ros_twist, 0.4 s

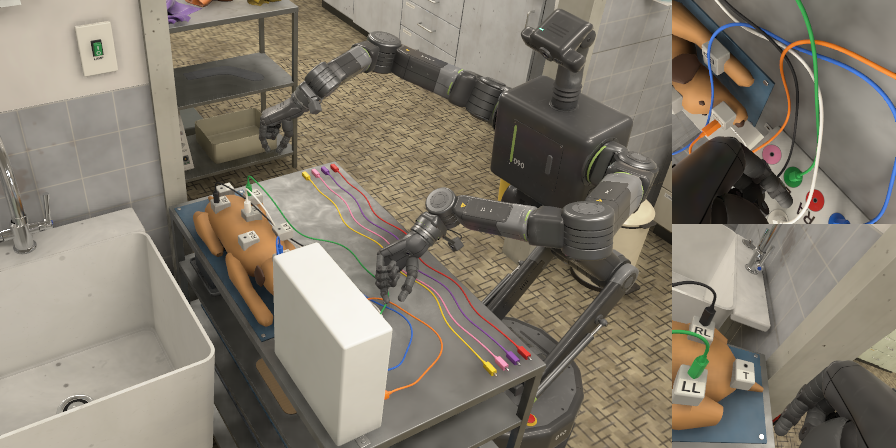R 560 -459 175, 11 -3 -99, 83 -54 11, 4, tips 15 32 123, 16 60 124, 6 43 74, -10 40 66, -21 39 59. L 614 109 121, 68 66 -33, -47 73 49, 11, tips 15 -29 124, 16 -64 126, 6 -44 74, -10 -40 66, -21 -39 60. Base. Camera 1389 915 1141, -48 -64 -60, -81 58 4

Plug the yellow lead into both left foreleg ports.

right_twist: {linear: {x: -0.124, y: -0.044, z: -0.075}, angular: {x: -0.60, y: 0.30, z: 0.21}}
right_gripper: {position: 0.010}
right_thumb: {thumb_x: 0.000, thumb_y: 0.000, thumb_z: 0.000}
right_index: {index_x: 0.000, index_y: 0.000, index_z: 0.000}
right_middle: {middle_x: 0.000, middle_y: 0.000, middle_z: 0.000}
right_ring: {ring_x: 0.000, ring_y: 0.000, ring_z: 0.000}
right_little: {little_x: 0.000, little_y: 0.000, little_z: 0.000}
left_twist: {linear: {x: -0.093, y: 0.147, z: -0.033}, angular: {x: -0.26, y: -0.22, z: 0.61}}
left_gripper: {position: 0.011}
left_thumb: {thumb_x: 0.000, thumb_y: 0.000, thumb_z: 0.000}
left_index: {index_x: 0.000, index_y: 0.000, index_z: 0.000}
left_middle: {middle_x: 0.000, middle_y: 0.000, middle_z: 0.000}
left_ring: {ring_x: 0.000, ring_y: 0.000, ring_z: 0.000}
left_little: {little_x: 0.000, little_y: 0.000, little_z: 0.000}
cmd_vel: {linear: {x: 0.000, y: 0.000}, angular: {z: 0.000}}
